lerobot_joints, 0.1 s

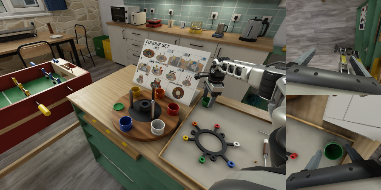R joints 60 72 -73 44 -88 76 -82, 378 -656 43, 0 0 -100, 79 -62 -1, 76. L joints 117 78 -94 121 -73 106 -135, 330 330 286, 0 0 -100, 0 -100 0, 110. Torso joints 439. Base. Head -34 37. Camera 112 -49 505, 66 -45 -61, -56 -83 0
{"right_j1.pos": 59.8, "right_j2.pos": 72.3, "right_j3.pos": -72.7, "right_j4.pos": 43.8, "right_j5.pos": -87.6, "right_j6.pos": 75.9, "right_j7.pos": -82.1, "right_grip.pos": 69, "left_j1.pos": 116.9, "left_j2.pos": 78.4, "left_j3.pos": -93.6, "left_j4.pos": 120.9, "left_j5.pos": -73.2, "left_j6.pos": 106.5, "left_j7.pos": -135.1, "left_grip.pos": 100, "t1.pos": 438.6, "forward.pos": 0.0, "left.pos": 0.0, "turn_left.pos": 0.0, "pan.pos": -34.3, "tilt.pos": 37.3}

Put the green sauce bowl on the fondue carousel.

{"right_j1.pos": 59.0, "right_j2.pos": 71.8, "right_j3.pos": -72.7, "right_j4.pos": 43.2, "right_j5.pos": -87.3, "right_j6.pos": 75.0, "right_j7.pos": -82.4, "right_grip.pos": 69, "left_j1.pos": 116.9, "left_j2.pos": 78.4, "left_j3.pos": -93.6, "left_j4.pos": 120.9, "left_j5.pos": -73.2, "left_j6.pos": 106.5, "left_j7.pos": -135.1, "left_grip.pos": 100, "t1.pos": 438.6, "forward.pos": 0.0, "left.pos": 0.0, "turn_left.pos": 0.0, "pan.pos": -34.3, "tilt.pos": 37.3}
